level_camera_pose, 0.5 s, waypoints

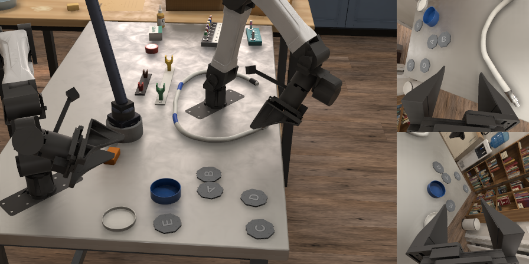R -185 664 971, 92 39 6, 38 -85 -35, 75. L 142 766 1216, -55 74 -39, 8 51 85, 75. Camera 838, 0 54 84, 100 1 0
R454666493592539506538415465075 L536691554445574461508551585075

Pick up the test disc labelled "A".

R456666497589542518545413481075 L531694545458587473561549562075
